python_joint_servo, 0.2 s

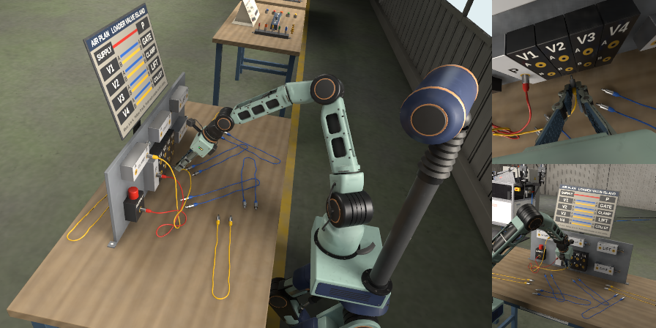R joints -116 -37 -131 103 -32 21 -2, 620 -227 84, 57 -1 -82, 0 -100 1, 11. Torso joints 298. Base. Camera 290 886 955, 6 -81 -59, -98 -15 11
arm.servo_j([-2.020, -0.646, -2.283, 1.795, -0.567, 0.369, -0.033])
arm.gripper.move(0.011)
torso.move(0.298)
base.move(0.000, 0.000, 0.000)

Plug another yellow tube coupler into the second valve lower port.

arm.servo_j([-2.030, -0.667, -2.275, 1.762, -0.568, 0.384, -0.040])
arm.gripper.move(0.000)
